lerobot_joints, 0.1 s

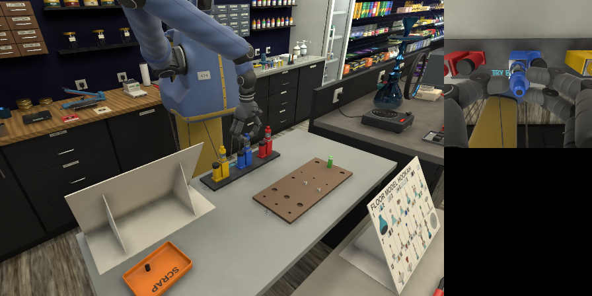R joints 124 20 -121 131 -56 13 -82, 541 -29 148, 0 0 -100, 15 -99 0, 17, tips 0 -22 159, 15 19 160, -15 17 160. Torso joints 688. Base. Camera 1379 -538 640, -80 37 -48, 44 89 -5
{"j1.pos": 124.4, "j2.pos": 19.5, "j3.pos": -121.5, "j4.pos": 130.9, "j5.pos": -55.8, "j6.pos": 13.1, "j7.pos": -82.3, "grip.pos": 11, "thumb_x.pos": 0.0, "thumb_y.pos": -22.1, "thumb_z.pos": 159.1, "index_x.pos": 15.2, "index_y.pos": 18.5, "index_z.pos": 159.8, "middle_x.pos": -15.2, "middle_y.pos": 17.0, "middle_z.pos": 160.4, "t1.pos": 687.7, "forward.pos": 0.0, "left.pos": 0.0, "turn_left.pos": 0.0}

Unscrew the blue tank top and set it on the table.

{"j1.pos": 124.4, "j2.pos": 19.5, "j3.pos": -121.5, "j4.pos": 130.9, "j5.pos": -55.8, "j6.pos": 13.1, "j7.pos": -82.3, "grip.pos": 1, "thumb_x.pos": 0.0, "thumb_y.pos": -18.2, "thumb_z.pos": 157.8, "index_x.pos": 15.2, "index_y.pos": 16.1, "index_z.pos": 158.6, "middle_x.pos": -15.2, "middle_y.pos": 14.4, "middle_z.pos": 159.6, "t1.pos": 687.7, "forward.pos": 0.2, "left.pos": 0.1, "turn_left.pos": 0.0}
